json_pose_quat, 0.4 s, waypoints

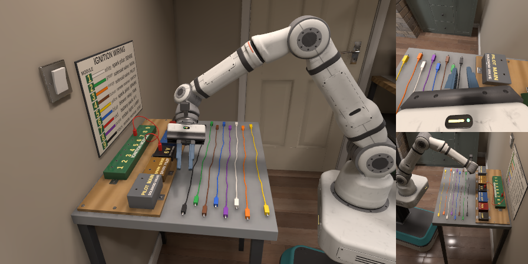R 556 259 941, -25 73 -64, 91 41 10, 22. Base. Camera 279 785 1350, 36 -81 -46, -92 -39 -4
{"arm": {"position": [0.556, 0.259, 0.941], "rotation": [0.329, -0.474, -0.771, -0.269], "gripper": 0.022}, "base": [0.000, 0.000, 0.000]}

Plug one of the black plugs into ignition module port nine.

{"arm": {"position": [0.535, 0.312, 0.889], "rotation": [0.375, -0.513, -0.722, -0.274]}}
